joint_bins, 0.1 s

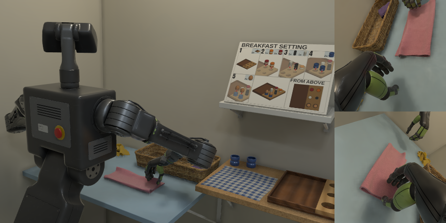R joints 56 34 -81 83 103 -47 -62, 451 -45 43, 0 13 -99, -3 99 13, 34, tips 15 24 124, 21 72 125, 4 73 125, -13 74 122, -27 75 109. L joints 21 61 -30 97 84 -56 -37, 456 318 90, 0 0 -100, -64 77 -1, 36, tips 15 -22 124, 21 -72 125, 4 -73 125, -12 -73 121, -28 -75 109. Torso joints 473. Base. Camera -708 -872 707, 81 53 -23, 55 -83 2

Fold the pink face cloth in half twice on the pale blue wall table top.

130 130 128 132 125 130 135 97 128 128 128 128 128 128 128 126 129 128 128 128 128 128 128 129 124 125 134 108 130 157 85 128 121 127 128 132 128 128 130 128 128 128 128 128 128 128 128 128 128 128
